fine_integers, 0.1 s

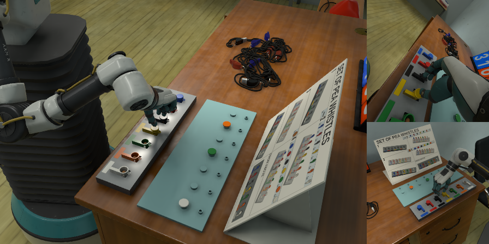R 451 -234 65, 5 13 -99, 35 93 14, 28, tips 15 25 125, 24 68 125, 7 68 125, -9 40 66, -21 39 59. Camera 570 -971 701, -5 75 -66, 100 7 0
45062,-23374,6480,5576,30569,2077,2821,1522,2480,12478,2405,6788,12522,683,6814,12495,-947,3982,6569,-2092,3922,5921

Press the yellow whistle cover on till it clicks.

45047,-23424,5616,5583,30562,2159,2847,1537,2467,12481,2404,6822,12523,686,6821,12491,-956,3974,6514,-2070,3913,5925
